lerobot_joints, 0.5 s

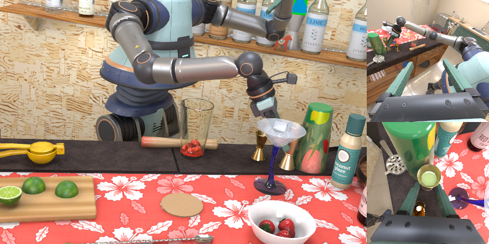R joints 70 34 -48 60 -115 74 -9, 675 -273 74, 49 24 -84, 42 -91 -1, 42. L joints 71 39 -21 110 -60 88 5, 352 83 353, -5 -89 -45, -94 -11 32, 80. Torso joints 396. Camera 1097 -1381 576, -52 77 -38, 80 59 10
{"right_j1.pos": 69.7, "right_j2.pos": 33.6, "right_j3.pos": -47.8, "right_j4.pos": 59.6, "right_j5.pos": -115.2, "right_j6.pos": 73.6, "right_j7.pos": -9.5, "right_grip.pos": 53, "left_j1.pos": 70.7, "left_j2.pos": 38.7, "left_j3.pos": -20.7, "left_j4.pos": 109.7, "left_j5.pos": -60.2, "left_j6.pos": 88.4, "left_j7.pos": 5.5, "left_grip.pos": 100, "t1.pos": 395.8}

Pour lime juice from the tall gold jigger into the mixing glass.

{"right_j1.pos": 71.3, "right_j2.pos": 30.0, "right_j3.pos": -47.5, "right_j4.pos": 50.5, "right_j5.pos": -111.4, "right_j6.pos": 72.7, "right_j7.pos": -22.0, "right_grip.pos": 53, "left_j1.pos": 70.7, "left_j2.pos": 38.7, "left_j3.pos": -20.7, "left_j4.pos": 109.7, "left_j5.pos": -60.2, "left_j6.pos": 88.4, "left_j7.pos": 5.5, "left_grip.pos": 100, "t1.pos": 395.9}
